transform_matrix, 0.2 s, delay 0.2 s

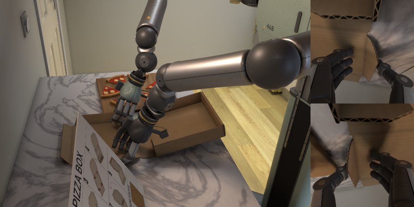R 625 -189 28, 49 4 -87, 9 99 10, 35, tips 0 -30 145, 23 24 145, 0 23 146, -23 24 146. L 655 10 28, 47 -19 -86, 20 97 -10, 45, tips 0 35 146, 23 -26 145, 0 -28 146, -23 -28 147. Base. Camera 821 768 667, -29 -81 -51, -94 33 1
right matrix: -0.865 0.086 0.495 0.625 0.122 0.992 0.041 -0.189 -0.487 0.096 -0.868 0.028; gripper: 0.035; thumb: 0.000 -0.030 0.145; index: 0.023 0.024 0.145; middle: 0.000 0.023 0.146; ring: -0.023 0.024 0.146
left matrix: -0.860 0.200 0.469 0.655 0.125 0.975 -0.186 0.010 -0.495 -0.102 -0.863 0.028; gripper: 0.045; thumb: 0.000 0.035 0.146; index: 0.023 -0.026 0.145; middle: 0.000 -0.028 0.146; ring: -0.023 -0.028 0.147
base: 0.000 0.000 0.000

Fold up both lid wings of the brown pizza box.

right matrix: -0.862 0.103 0.496 0.626 0.122 0.992 0.006 -0.187 -0.491 0.066 -0.868 0.027; thumb: 0.000 -0.027 0.144; index: 0.023 0.027 0.146; middle: 0.000 0.026 0.147; ring: -0.023 0.027 0.147
left matrix: -0.857 0.189 0.480 0.655 0.128 0.979 -0.157 0.007 -0.500 -0.073 -0.863 0.026; gripper: 0.028; thumb: 0.000 0.022 0.143; index: 0.023 -0.030 0.148; middle: 0.000 -0.028 0.147
